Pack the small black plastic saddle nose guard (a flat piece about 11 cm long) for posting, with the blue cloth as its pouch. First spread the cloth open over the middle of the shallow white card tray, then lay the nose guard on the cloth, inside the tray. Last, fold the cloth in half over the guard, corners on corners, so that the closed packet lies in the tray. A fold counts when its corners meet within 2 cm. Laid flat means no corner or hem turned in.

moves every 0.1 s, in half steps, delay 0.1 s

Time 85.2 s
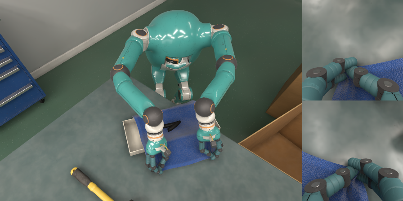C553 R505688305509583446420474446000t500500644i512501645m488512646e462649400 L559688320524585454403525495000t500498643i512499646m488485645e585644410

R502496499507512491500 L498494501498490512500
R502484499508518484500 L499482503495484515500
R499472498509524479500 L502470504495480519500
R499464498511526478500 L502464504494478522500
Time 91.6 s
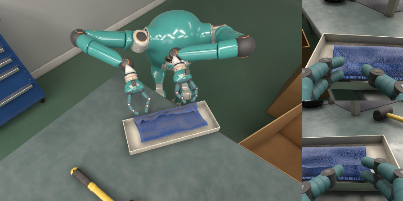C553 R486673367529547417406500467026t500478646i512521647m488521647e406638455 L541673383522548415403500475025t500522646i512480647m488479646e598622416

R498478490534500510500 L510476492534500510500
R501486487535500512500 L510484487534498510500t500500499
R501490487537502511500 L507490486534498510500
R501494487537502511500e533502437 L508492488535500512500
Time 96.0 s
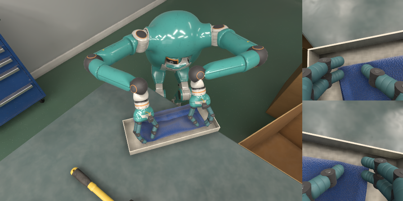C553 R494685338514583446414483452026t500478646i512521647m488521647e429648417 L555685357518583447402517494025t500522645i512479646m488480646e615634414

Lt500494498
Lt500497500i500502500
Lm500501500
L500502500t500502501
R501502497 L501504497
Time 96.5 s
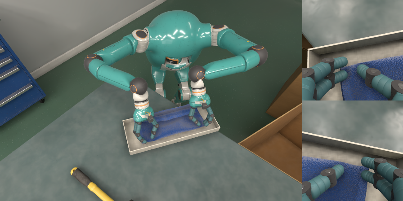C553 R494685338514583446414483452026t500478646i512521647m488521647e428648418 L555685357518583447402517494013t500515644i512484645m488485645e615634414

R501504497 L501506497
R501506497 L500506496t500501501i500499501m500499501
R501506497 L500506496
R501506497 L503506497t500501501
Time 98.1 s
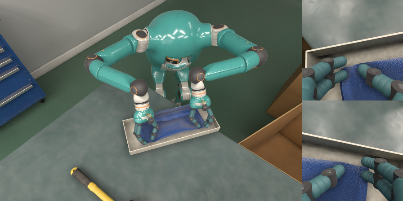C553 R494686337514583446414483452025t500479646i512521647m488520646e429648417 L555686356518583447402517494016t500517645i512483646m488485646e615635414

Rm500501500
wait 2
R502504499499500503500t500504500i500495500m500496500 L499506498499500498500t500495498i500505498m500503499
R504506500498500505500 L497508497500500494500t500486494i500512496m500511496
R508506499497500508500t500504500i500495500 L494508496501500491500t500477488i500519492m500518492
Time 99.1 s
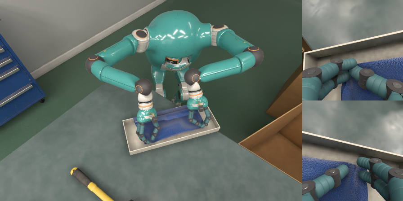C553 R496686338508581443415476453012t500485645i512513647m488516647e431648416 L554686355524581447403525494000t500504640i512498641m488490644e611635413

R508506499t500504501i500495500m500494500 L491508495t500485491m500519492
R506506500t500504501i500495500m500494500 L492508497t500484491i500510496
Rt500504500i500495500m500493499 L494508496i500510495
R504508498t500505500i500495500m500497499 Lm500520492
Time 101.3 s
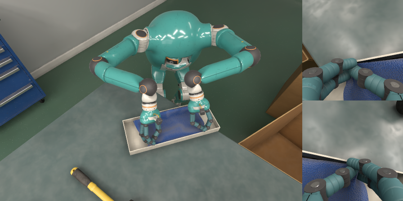C553 R499681332506581442416473453000t500499644i512499645m488512647e437647411 L555682348526581448404527494000t500503641i512498642m488491645e607633412

Li500512494
hold
Lt500482489
Rt500521486i500483490m500476489 Lt500485491i500509495m500519491
Rt500507494i500497496m500488494 Lt500496498i500499500m500508496
Rt500487500i500514500m500503498 Lt500512503i500486503m500494500
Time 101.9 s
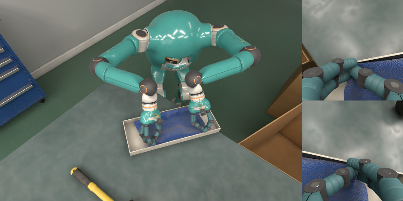C553 R499680332506581442416473453000t500499644i512500645m488512647e437647411 L555681348526581448404527494000t500503641i512498643m488491646e607633412

Rt500480502i500519501m500509500 Lt500519504i500481504m500488501
Rt500478503i500518502m500511500 Lt500521504m500487501
Ri500513502 Lt500512502m500491501
Rt500494500m500504500 Lt500504501
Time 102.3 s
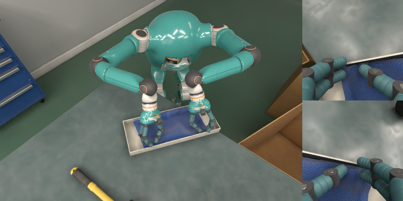C553 R499680332506581442416473453021t500480645i512517646m488519647e437647411 L555681348526581448404527494023t500521645i512482646m488481646e607633412

Rt500499500m500501500
Rt500501500
Rt500501500
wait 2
R498486505 L498486505
R494470511 L499470513
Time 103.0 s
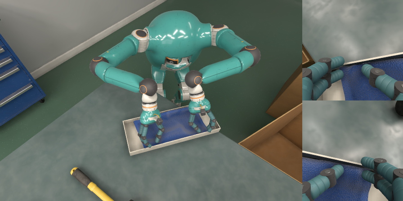C553 R499680332506581442416473453027t500477645i512521647m488521646e437647411 L555681348526581448404527494026t500523646i512479646m488479646e607633412

R479460517503502497500 L504460526500496504500
R463462521506508493500 L513460538500492511500
R440472522510514487500 L528470553502488516500
R421482524514516481500 L540478561503482523500
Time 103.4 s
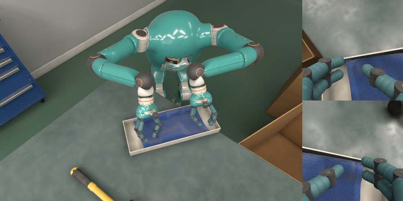C553 R494673335507582443414476455027t500477645i512521647m488521646e434644414 L556674353525582448403523491026t500523646i512479646m488479646e610629414

R413488525518518480500 L546484565504478526500
R415490524516520481500 L546488565504480524500
R428492519513516484500 L540490555504484520500
R445496514511512489500 L527492541504488516500
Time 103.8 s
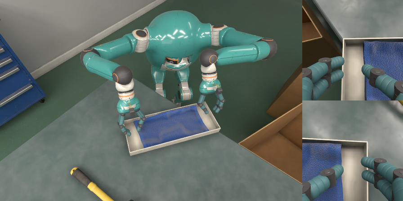C553 R474670341512587452406495467027t500477645i512521647m488521646e422643425 L566670369515587453403504476026t500523646i512479646m488479646e630628421

R471498508507506495500 L513496521503492507500
L505500507
hold
hold
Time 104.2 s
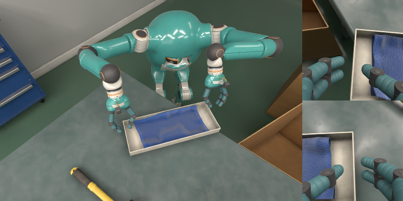C553 R469669343514588455404500471027t500477645i512521647m488521646e420642427 L569669373513588455404500471026t500523646i512479646m488479646e632628422

L481506495501506497500t500499500
L461512488501514493500m500501500e464494485
L441518483503522486500
L430522481502526484500
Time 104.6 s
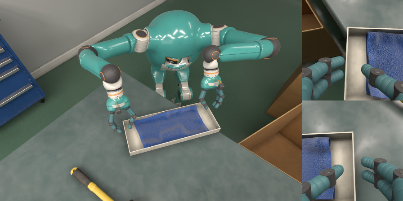C553 R469669343513588455404500471027t500477645i512521647m488521646e421642427 L563670371514588455402504478026t500522646i512479646m488479646e628628421

L434530481502524484500
L447536481501518487500
L465540482500510494500
L481544486
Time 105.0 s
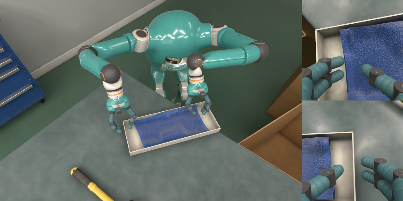C553 R469669343513588455404500471027t500477645i512521647m488521646e421642427 L550677367516587454401515494025t500522646i512479646m488479646e614629415

L493536488500502500500
L496528491
L498514494
L499504498
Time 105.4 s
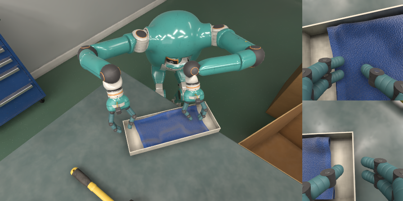C553 R469669343514588455404500471027t500477645i512521647m488521646e421642427 L548685365516587454401515495025t500522646i512479646m488479646e612634413

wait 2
L500502500
L502504499
L502504499
L501504497
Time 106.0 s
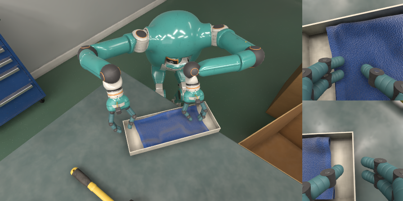C553 R469669343514588455404500471027t500477645i512521647m488521646e421642427 L548685365516587454401515495025t500522646i512479646m488479646e612634413

L501504497
L501504497
L501506497
hold
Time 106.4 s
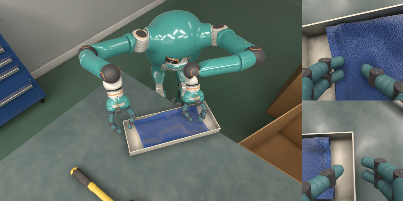C553 R469669343514588455404500471027t500477645i512521647m488521646e421642427 L548686364515587454401515495025t500521645i512479646m488480646e612634413

Lt500501500
hold
Lm500500501
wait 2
L499504498499500498500t500496500i500505500m500505500
L497504497500500496500m500506500
L492504497501500493500
L490506497501500491500t500496500i500505500m500506499
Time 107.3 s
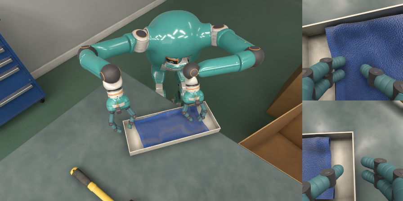C553 R469669343514588455404500471027t500477645i512521647m488521646e421642427 L548686364517587454401516495020t500519645i512482647m488482647e611634413

L492504497501500491500t500496500i500505500m500507499
L492504497501500491500t500497501i500505500
L492506497500500494500t500497501i500505500m500506500
L492504497t500497501i500505500m500506500
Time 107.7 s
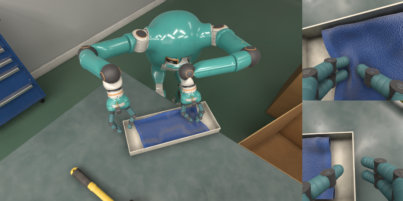C553 R469669343513588455404500471027t500477645i512521647m488521646e421642427 L547686364522586454403522495010t500514645i512487647m488486647e606634412

L494504496t500496501i500505500m500506500
R499500498 L495506498t500496500i500505500m500508499
Lt500495500i500505500m500503499
Lt500495500i500506500
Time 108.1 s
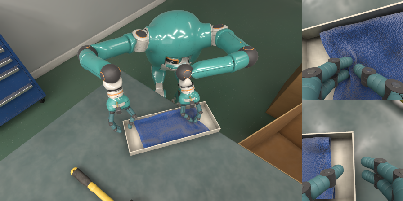C553 R469669343513588455404500471027t500477645i512521647m488521646e421642427 L545686363523586454403524495003t500509646i512492647m488487648e604634412

L499506498t500495500i500506500
Lt500494499i500506499
L499504498t500494497i500506497m500509497
Lt500483491i500514493m500518493
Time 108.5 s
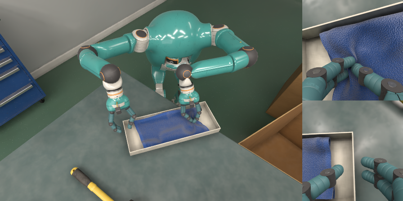C553 R469669343514588455404500471027t500477645i512521647m488521646e421642427 L545686363523586454403524495000t500506646i512496648m488486648e604634412

Lt500474483i500521488m500526488
Lt500473481i500521487m500527486
Lt500474482i500519488
Lt500475483i500518489
hold
L500502500
L502496499
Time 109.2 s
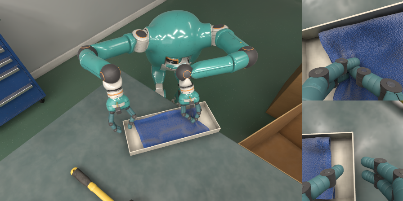C553 R469669343514588455404500471027t500477645i512521647m488521646e421642427 L545686363523586454403524495000t500502644i512502644m488488647e604634412

L504490494
L507488486
L508492484
L507496484
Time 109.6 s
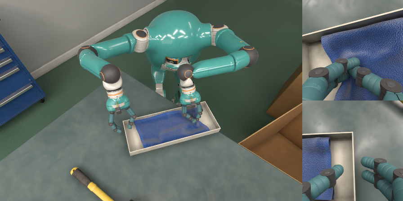C553 R469669343514588455404500471027t500477645i512521647m488521646e421642427 L546684361523586454403524495000t500502644i512502644m488488647e604633412

L504498490
L502500495
hold
hold
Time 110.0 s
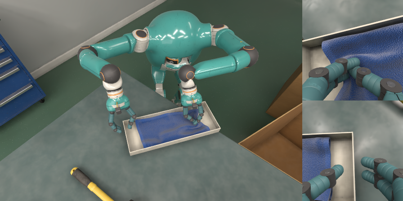C553 R469669343514588455404500471027t500477645i512521647m488521646e421642427 L547684359523586454403524495000t500502644i512502644m488488647e604633412

hold
L502498495
L504496490
L503494486
L503494486
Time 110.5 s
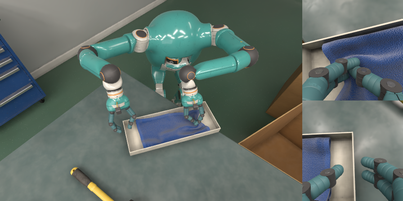C553 R469669343514588455404500471027t500477645i512521647m488521646e421642427 L548683358523586454403524495000t500502644i512502644m488488647e604633412

hold
hold
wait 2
L498494501
L497486503
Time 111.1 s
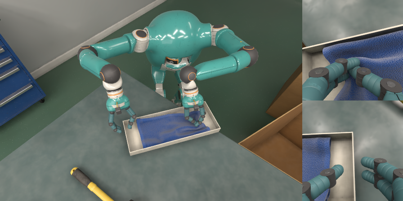C553 R469669343514588455404500471027t500477645i512521647m488521646e421642427 L548682356523586454403524495000t500502644i512502644m488488647e604633412

L493476505
L492470507
L492470507
L491472506
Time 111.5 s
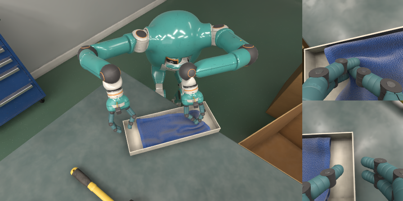C553 R469669343514588455404500471027t500477645i512521647m488521646e421642427 L547678357523586454403524495000t500502644i512502644m488488647e603631413

L493476505
L493480505
L497490503
hold
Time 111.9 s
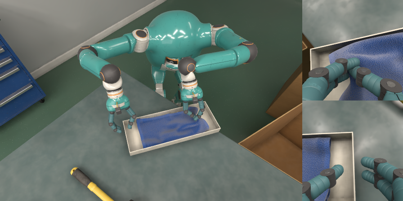C553 R469669343514588455404500471027t500477645i512521647m488521646e421642427 L545672359523586454403524495000t500502644i512502644m488488647e601628414

hold
L500500500
hold
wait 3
L502504499503500492500
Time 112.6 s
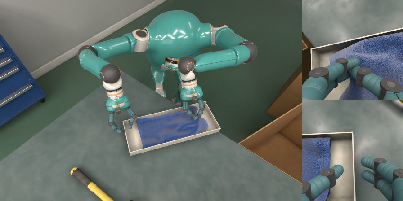C553 R469669343514588455404500471027t500477645i512521647m488521646e421642427 L545672359523586454403524495000t500502644i512502644m488488647e601628414

L503506501505500485500
L503510503506500478500
L504512505508500473500
L502516506509500470500
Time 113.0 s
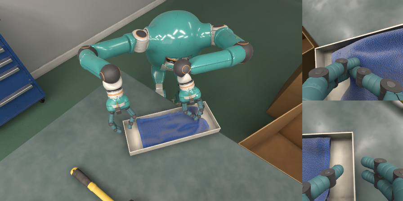C553 R469669343513588455404500471027t500477645i512521647m488521646e421642427 L546674359536583458408539497000t500502644i512502644m488488647e594628413

L500518504507500475500m500526487
L498522501501500493500
L497524499497500510500
L496524502494500517500
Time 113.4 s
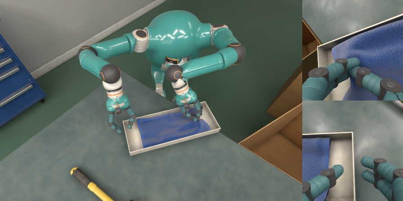C553 R469669343514588455404500471027t500477645i512521647m488521646e421642427 L546679360542581460411545498000t500502644i512502644m488488647e591631413

L496522502494498517500
L498522501493500520500
L503520501492500523500
L503516503495500519500
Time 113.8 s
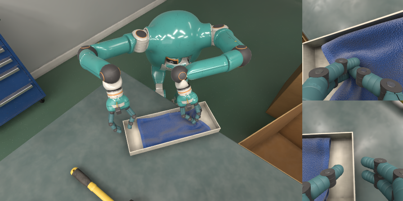C553 R469669343514588455404500471027t500477645i512521647m488521646e421642427 L545683360530585455405531495000t500502644i512502644m488488647e599633412

L503512503497500514500
L501506502497500510500
hold
hold
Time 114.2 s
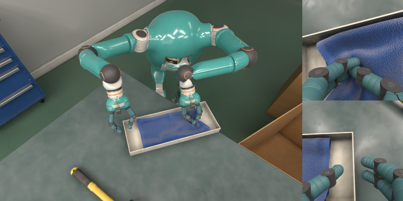C553 R469669343514588455404500471027t500477645i512521647m488521646e421642427 L546685360523586454403523495000t500502644i512502644m488488647e603634412

L502502499t500476484i500517490
L504502500501500502500t500486490i500508494m500518491
L507502501500498504500t500505499i500490500m500502497
L510502503500498506500t500519501i500481501m500491499
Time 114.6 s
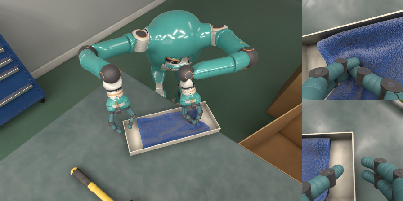C553 R469669343514588455404500471027t500477645i512521647m488521646e421642427 L546685361522586454403522494000t500503643i512500644m488489647e605634412

Lt500521502i500483502m500488500
L505500502500500504500t500522503i500482503m500487501
L505500502500500504500t500515501m500489501
L509500501500500504500t500510501
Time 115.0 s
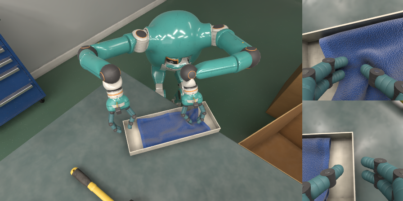C553 R469669343514588455404500471027t500477645i512521647m488521646e421642427 L547685361519587454402519494025t500523645i512483646m488479646e607635412

L507500501500500504500
L505500502500500504500t500497499i500504499m500503499
Lt500485497i500511497m500511498
Lt500475492i500518494m500519495
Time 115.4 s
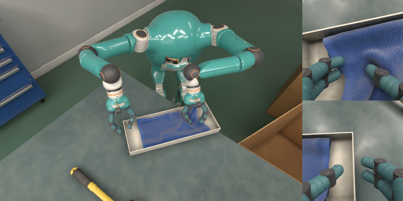C553 R469669343514588455404500471027t500477645i512521647m488521646e421642427 L549685361517587454401516494032t500527645i512480646m488476646e610635412

Lt500473489i500520492m500521493
Lt500484493i500513495m500514495
Lt500496499i500506499m500505499
Lt500500502i500502501m500501501
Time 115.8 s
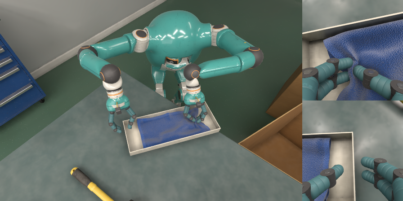C553 R469669343514588455404500471027t500477645i512521647m488521646e421642427 L549685361517587454401516494003t500511642i512492645m488489644e611635413

Lt500503503i500500502m500499502
Lm500498502
Lt500503502
Li500500501
Lt500502501
Lt500503501i500497501m500498501
L503500501t500508501i500491501m500492501
L503498501t500512501i500484500m500488501
L504496500t500511501i500485500m500488501
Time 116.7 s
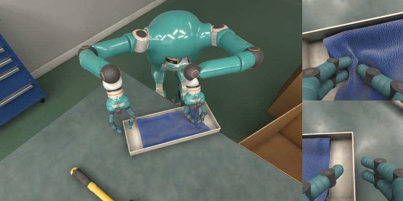C553 R469669343514588455404500471027t500477645i512521647m488521646e421642427 L549685362517587454401516494015t500518645i512487646m488484646e611635413

L503490503
L505484507m500496500
L506472510
L508460514t500499500i500501500m500502500
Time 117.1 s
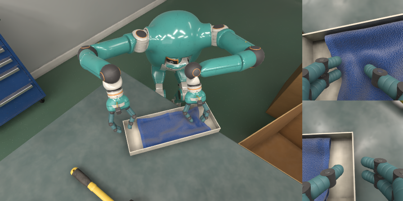C553 R469669343514588455404500471027t500477645i512521647m488521646e421642427 L550682363517587454401516494035t500527645i512474646m488474647e612633413

L516454519500494504500t500498500i500501500
L531458524499488507500t500490497i500507498m500508498
L551466529498482512500t500496500i500504500m500503500
L567472531498474516500t500491498i500507499m500507498e570484530
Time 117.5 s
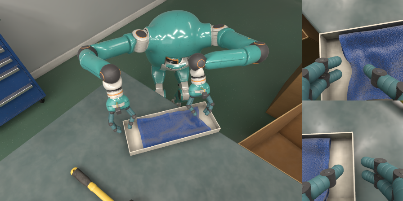C553 R469669343514588455404500471027t500477645i512521647m488521646e421642427 L555673367516587454401512488027t500522644i512477646m488479646e620629417

L565482527498474516500t500502501i500498501m500499501
L550486523499480513500t500502501i500500501
L529492514501488508500m500498501
L513498505
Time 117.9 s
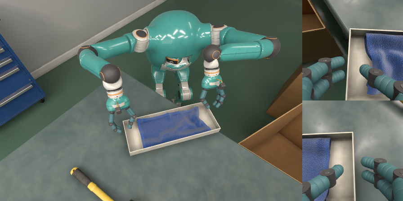C553 R469669343514588455404500471027t500477645i512521647m488521646e421642427 L567669372514588455404501473024t500520645i512479646m488480646e630628421

hold
hold
R503522497
R505546491e495508504
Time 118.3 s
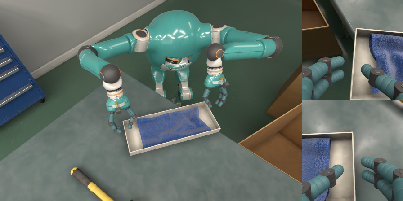C553 R469669343514588455404500471027t500477645i512521647m488521646e421642427 L569669373514589456404500471025t500522645i512479647m488479647e632628422

R504560488
R504556488
R505546491
R504530494
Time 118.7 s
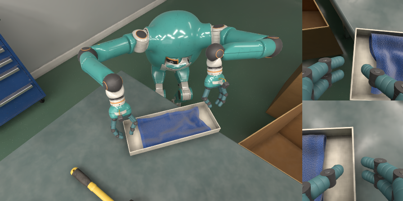C553 R470681340514589455404500471027t500477645i512521647m488521646e420645426 L568669373514589456404500471025t500522645i512479647m488479647e631628422

R501516497
hold
hold
hold
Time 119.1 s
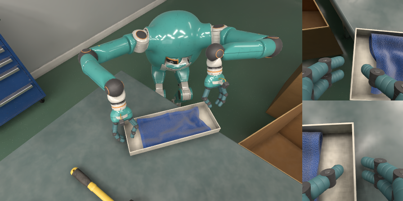C553 R471685340514588455404500471027t500477645i512521647m488521646e420646426 L568669373514589456404500471025t500522645i512479647m488479647e631628422

Rt500505500i500495500m500495500
hold
Rt500505500i500494500
Rt500505500i500494500m500495500
Rt500505500i500494500m500495500
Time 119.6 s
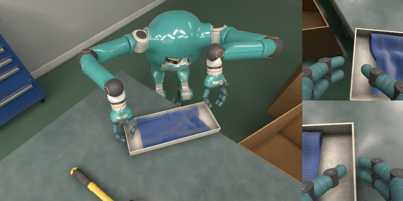C553 R470685340514588455404500471017t500482645i512516647m488517646e420646426 L568669373514589456404500471025t500522645i512479647m488479647e631628422

Rt500505500i500494500m500495500
Rt500505500i500494500m500495500
Rt500505500i500494500m500495500
Rt500505500i500499499m500495500
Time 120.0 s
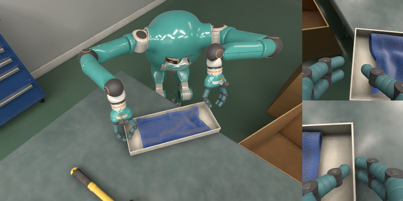C553 R470685340514588455404500471004t500489645i512509647m488511647e420646426 L568669373514589456404500471025t500522645i512479647m488479647e631628422

Rt500505500i500501499m500495500
Rt500501500m500495500
Rt500502499i500495499m500498499
Rt500505497i500492498m500495497
Rt500509495i500491497m500494496
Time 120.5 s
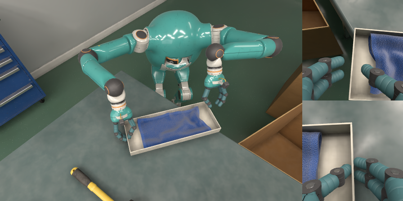C553 R470685340514588455404500471000t500491645i512508646m488508647e420646426 L568669373514589456404500471025t500522645i512479647m488479647e631628422

hold
R495500498
R483500494t500508497i500493498
R466500490
R453500487
